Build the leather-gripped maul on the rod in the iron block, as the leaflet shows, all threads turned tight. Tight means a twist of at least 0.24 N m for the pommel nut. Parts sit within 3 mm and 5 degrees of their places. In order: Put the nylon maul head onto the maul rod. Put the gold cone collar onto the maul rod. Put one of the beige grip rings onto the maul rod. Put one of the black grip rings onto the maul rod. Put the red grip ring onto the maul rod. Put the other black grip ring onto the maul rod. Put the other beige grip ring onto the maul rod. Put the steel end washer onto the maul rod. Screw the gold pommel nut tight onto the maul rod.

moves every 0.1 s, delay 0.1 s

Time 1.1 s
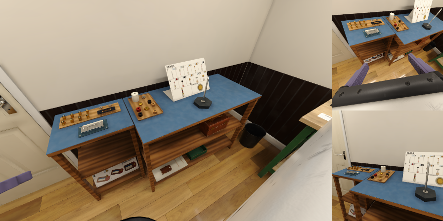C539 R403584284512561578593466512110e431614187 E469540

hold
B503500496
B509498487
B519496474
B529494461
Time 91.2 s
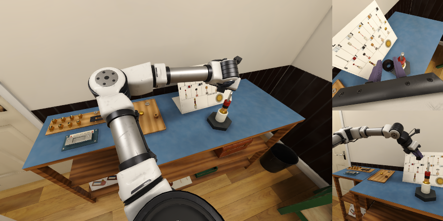C544 R573588388535567565588500452030e466548323 E513544

R527505503
R519507503
R509507502
R503506500
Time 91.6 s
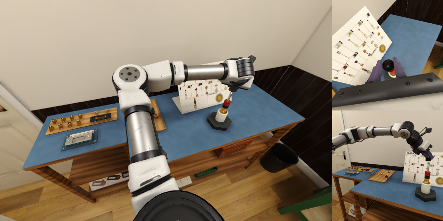C544 R586589390537567565587500451030e477549328 E513544

R500504499
hold
R500501500
hold
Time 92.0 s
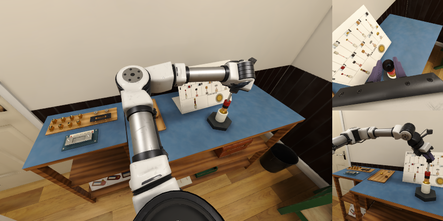C544 R587591390537567565587500451030e478550329 E513544

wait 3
R499501500
R499503500
R499505501
R499505501501500500500
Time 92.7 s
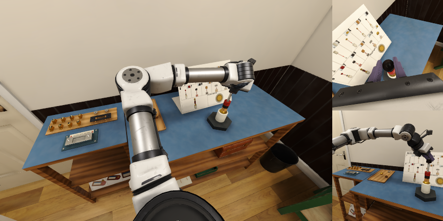C544 R587592390537567565587500451030e478550329 E513544

R499504500
hold
hold
hold
R500508500
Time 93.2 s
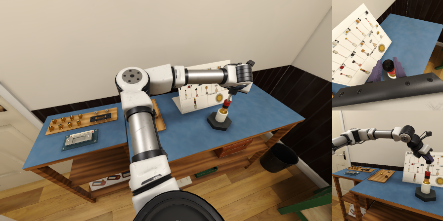C544 R586593390537566565587500451030e477551329 E513544

R500521500
R500529500
R500529500
R500523500499500500500
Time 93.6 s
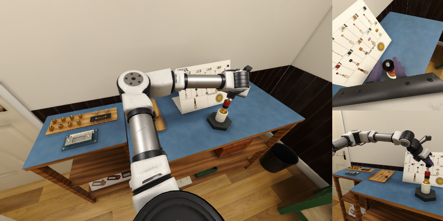C544 R586600390537566565587500451030e477555330 E513544

R500515500
R500508500
hold
hold
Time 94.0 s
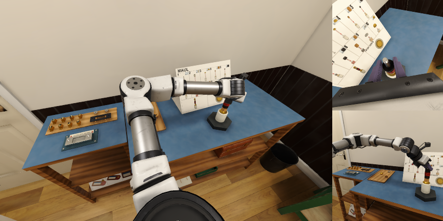C544 R586607390537567565587500450030e477559331 E513544

R500501500500500500515
hold
hold
hold
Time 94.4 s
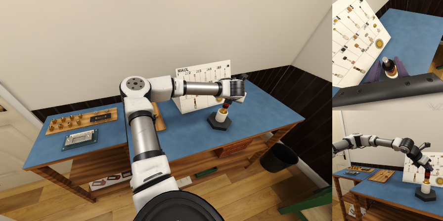C544 R586608390537566565587500451045e477559331 E513544

hold
hold
R493498488
R484498477
R469501476500501500500
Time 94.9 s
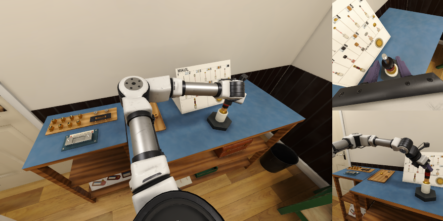C544 R585607386537566565587500450045e476559330 E513544

R458508484e458499481
R451515496500502500500e454503477
R449519505e456509476
R448520510500502500500e456510473
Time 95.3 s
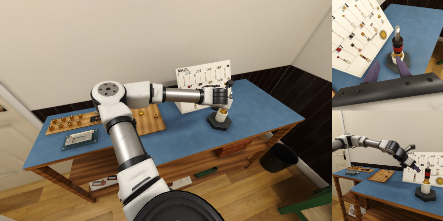C544 R567611381539566564586500449045e460559323 E513544

R448520510500502500500e459510471
R448521510500502500500e463508470
R448521510500502500500e467508470
R448520510500502500500e471504470
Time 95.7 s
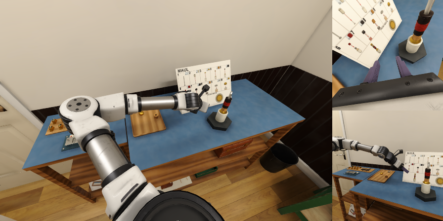C544 R548619385540566563584500446045e443563311 E513544

R448520510e475501471
R448520510500502500500e480497473
R448520511500502499500e483494475
R448520511500502499500e489488480
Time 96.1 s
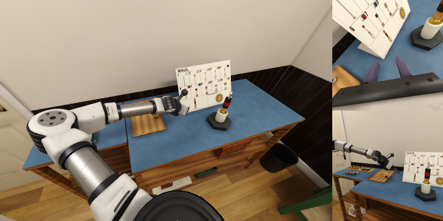C544 R523629389542566562583500444045e432564299 E513544

R450521510500502500500e495479485
R450521509500502500500e499481490
R451518509500502500500e493500488
R455516509e486524485
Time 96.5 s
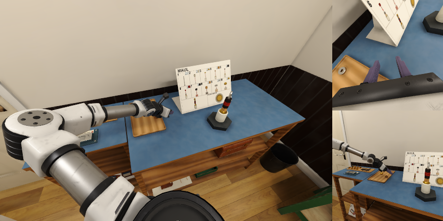C544 R501637393545565561581499442045e429557292 E513544

R463515507500502500500e483539482
R471512505e486540483
R477508504e491530487
R485505503501501500500e495518493
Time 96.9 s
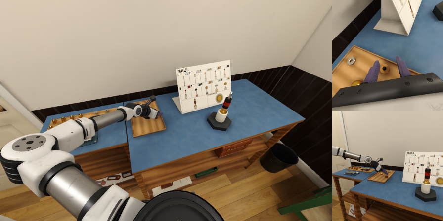C544 R486643396545565561580500440045e423571285 E513544

R492503502
R497502501
R498501500
R499500500
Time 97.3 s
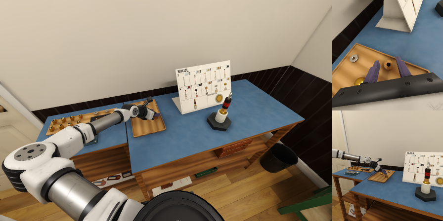C544 R483645397546565561580500440045e422577283 E513544

hold
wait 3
R502508504
R504516507
R504520505
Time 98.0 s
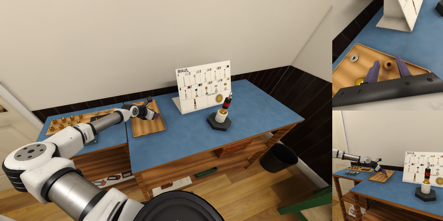C544 R483646397546565561580500440045e422578284 E513544

R502517502
R500512500
R500507500
R500504500
